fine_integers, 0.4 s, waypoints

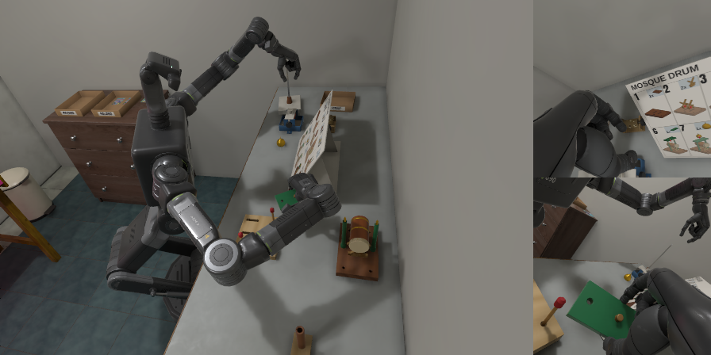R 423 -261 153, -7 42 -90, -14 89 43, 32, tips 15 14 124, 16 77 125, 7 45 63, -10 42 56, -22 42 51. L 541 197 349, 0 0 -100, -100 0 0, 16, tips 15 -25 124, 15 -69 126, 6 -43 74, -10 -40 66, -21 -39 60. Base. Camera 257 -1026 925, 8 75 -66, 97 -20 -12
42282,-26135,15276,2293,-30210,-6799,3218,1518,1377,12434,1556,7712,12527,668,4478,6302,-1038,4237,5602,-2181,4160,5116,54133,19651,34861,22243,-22185,53,1561,1486,-2535,12430,1534,-6871,12550,607,-4322,7433,-1006,-3985,6592,-2128,-3875,6010,0,0,0

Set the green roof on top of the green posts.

49162,-33313,20570,-1718,-30915,-3830,1668,1621,3210,12161,1719,5913,12218,668,4481,6294,-1060,4263,5566,-2107,4069,5193,54135,19733,34857,22244,-22179,61,1583,1501,-2604,12431,1468,-6760,12544,572,-4379,7384,-1011,-3995,6606,-2097,-3866,6001,-1,4,1
